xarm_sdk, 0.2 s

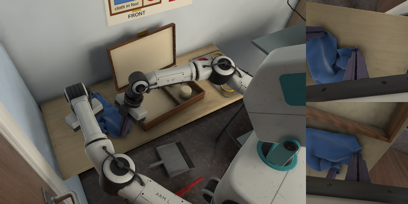R 548 125 836, 7 33 -94, -99 10 -4, 2. L 633 208 834, 0 -4 -100, 7 100 -4, 2. Base. Camera 133 433 1652, 41 -49 -77, -75 -66 2
right.set_servo_cartesian([548.5, 124.7, 836.5, -177.7, 19.5, -95.1])
right.set_gripper_position(14)
left.set_servo_cartesian([632.8, 207.7, 834.3, -177.9, 0.0, 176.1])
left.set_gripper_position(12)
base.move(0.0, 0.0, 0.0)

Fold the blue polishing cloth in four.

right.set_servo_cartesian([548.4, 125.2, 834.4, -177.9, 19.4, -95.1])
right.set_gripper_position(20)
left.set_servo_cartesian([633.0, 205.7, 830.3, -177.9, -0.2, 176.0])
left.set_gripper_position(11)
base.move(0.0, -0.1, 0.0)
